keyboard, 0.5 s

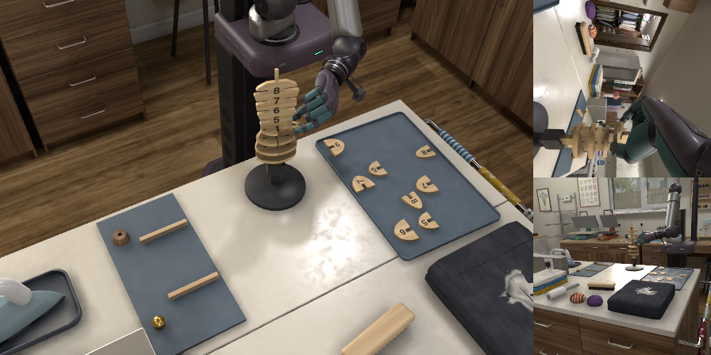R 78 867 911, -81 42 -41, 29 -33 -90, 23, tips 15 20 124, 15 72 126, 6 45 63, -10 42 57, -22 42 52. Base. Camera 1950, 1 75 66, 100 -1 0

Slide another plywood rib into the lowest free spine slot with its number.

> d1 r2 s2 i7 e2 l3 x15
